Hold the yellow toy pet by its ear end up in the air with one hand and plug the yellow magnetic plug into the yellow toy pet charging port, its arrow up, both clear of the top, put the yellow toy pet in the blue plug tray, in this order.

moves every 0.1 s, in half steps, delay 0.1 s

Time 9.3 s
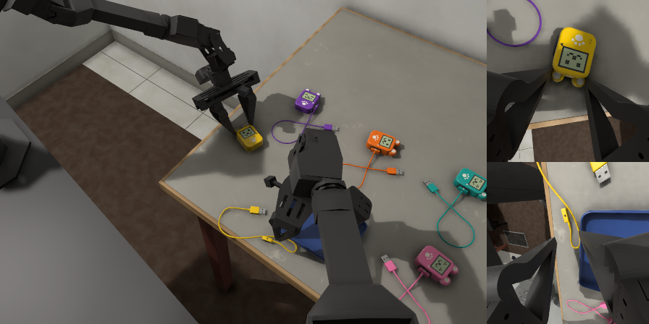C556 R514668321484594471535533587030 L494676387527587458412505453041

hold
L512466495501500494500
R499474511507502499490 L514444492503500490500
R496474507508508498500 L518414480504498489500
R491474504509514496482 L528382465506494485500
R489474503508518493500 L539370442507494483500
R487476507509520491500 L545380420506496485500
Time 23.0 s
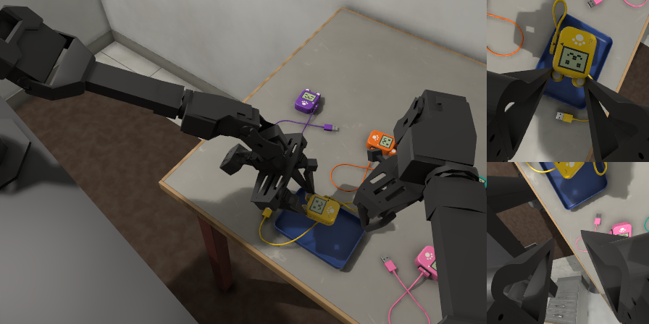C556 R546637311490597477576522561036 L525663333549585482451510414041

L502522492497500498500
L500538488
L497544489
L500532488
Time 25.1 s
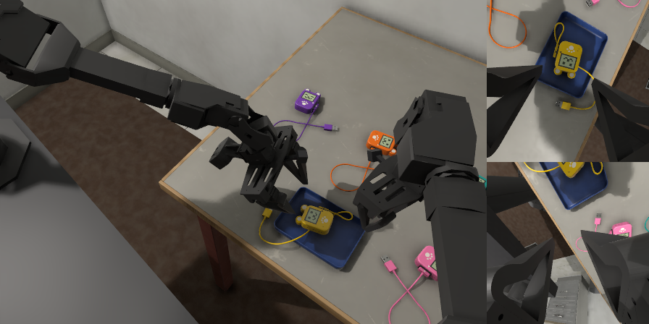C556 R546637311490597477576522561036 L520658334549585481452508413065

L485386519
hold
hold
hold
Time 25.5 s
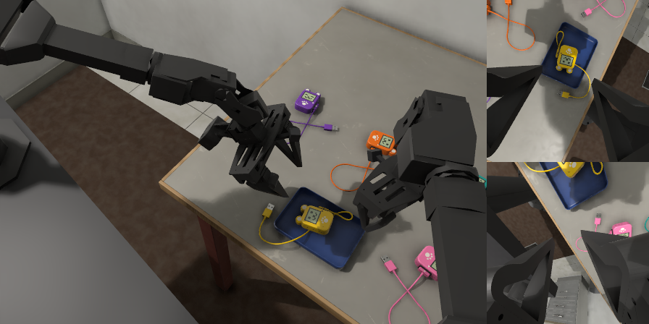C556 R546637311490597477576522561036 L516647336549585481452508413065

hold
hold
hold
hold
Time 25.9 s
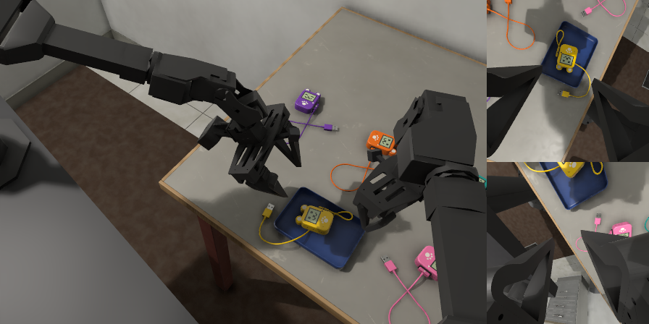C556 R546637311490597477576522561036 L516647336549585481452508413065

hold
hold
hold
hold
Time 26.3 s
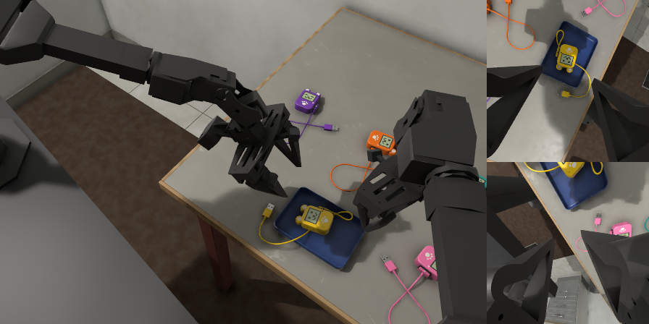C556 R546637311490597477576522561036 L516647336549585481452508413065

done
